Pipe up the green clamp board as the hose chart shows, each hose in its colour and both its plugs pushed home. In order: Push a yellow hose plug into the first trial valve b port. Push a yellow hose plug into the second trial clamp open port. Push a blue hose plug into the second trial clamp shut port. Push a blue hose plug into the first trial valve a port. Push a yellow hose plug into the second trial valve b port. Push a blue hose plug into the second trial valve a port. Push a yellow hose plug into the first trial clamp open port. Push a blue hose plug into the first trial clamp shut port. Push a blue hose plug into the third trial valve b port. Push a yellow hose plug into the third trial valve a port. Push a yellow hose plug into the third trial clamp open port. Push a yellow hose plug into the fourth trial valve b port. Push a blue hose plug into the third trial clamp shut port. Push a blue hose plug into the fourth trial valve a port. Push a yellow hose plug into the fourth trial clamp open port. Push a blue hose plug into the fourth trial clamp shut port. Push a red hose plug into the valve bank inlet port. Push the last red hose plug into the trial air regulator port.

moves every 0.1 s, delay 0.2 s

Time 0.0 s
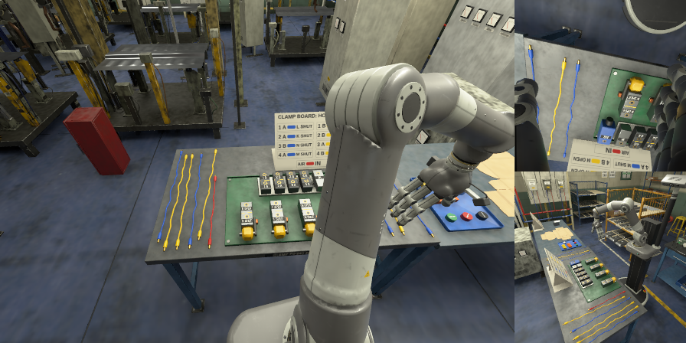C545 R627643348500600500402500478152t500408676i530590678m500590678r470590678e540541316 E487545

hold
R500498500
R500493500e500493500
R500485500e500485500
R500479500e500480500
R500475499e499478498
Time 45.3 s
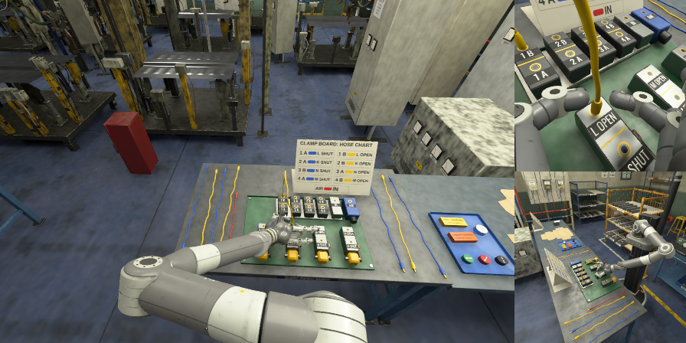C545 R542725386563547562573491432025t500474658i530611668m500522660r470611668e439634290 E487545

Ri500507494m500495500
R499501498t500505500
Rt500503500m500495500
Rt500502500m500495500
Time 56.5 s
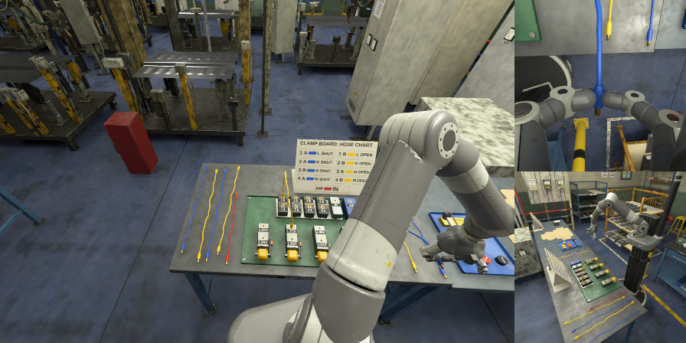C545 R659688326509600503599491487006t500483658i530615665m500512660r470612666e573561326 E487545

R496449485504504500500t500510495i500499500m500485491r500498502
R494448485504505500500t500510494i500497502m500484490r500497501
R491448487504505500500
R487450492505507499500t500511493i500496503m500482489r500498501
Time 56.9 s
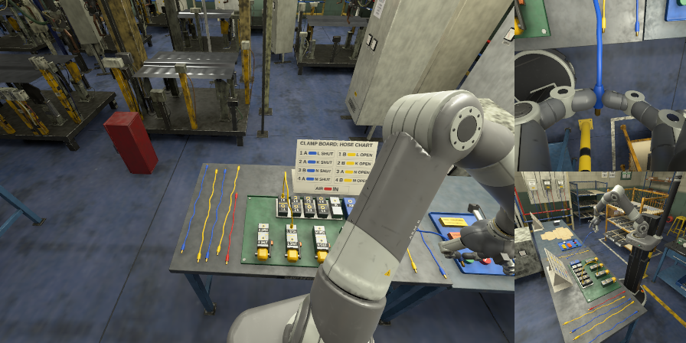C545 R657669320510599508598491482005t500483658i530612667m500512660r470611668e567551319 E487545

R478456501505509499500
R471463510505511499500t500512493i500497501m500481488r500498502
R464477521504512499500e465477466
R460491530504513499500i500498501m500480487r500497502e473479459
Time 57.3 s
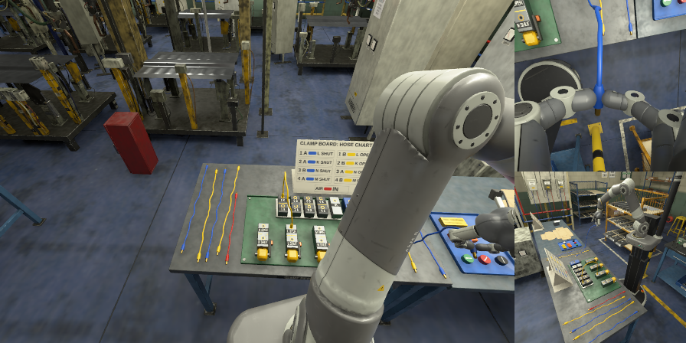C545 R648646320515598515594491467005t500483658i530608670m500512660r470608669e549536304 E487545

R460502534503512499500t500513492i500498501m500479486e479486466
R460509535503511499500
R460515536503510499500t500514491i500498502m500478485r500498501
R461518535503510499500
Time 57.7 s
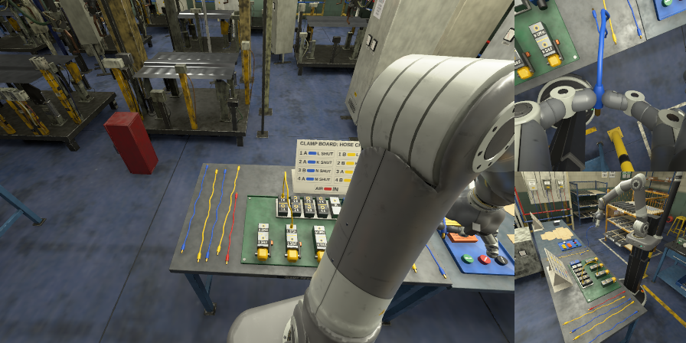C545 R631646334520596517586491450005t500483658i530605671m500512660r470606671e538529290 E487545

R462520533503509499500t500515491i500498501m500477484r500497501
R462522531503509498500
R462523531503508497500t500515490i500498501m500475483r500498501
R462524530504508497500t500516490i500498501m500475482r500498501
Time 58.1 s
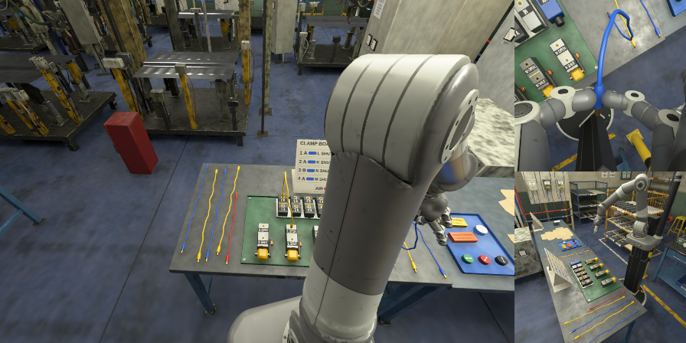C545 R616654347524595518579492439005t500483658i530603672m500512660r470603672e532529292 E487545

R462525528505507497500
R461526526505507496500t500517489i500497501m500473481r500498501
R460526524505507495500
R457527522506506494500i500498501m500472480r500497501
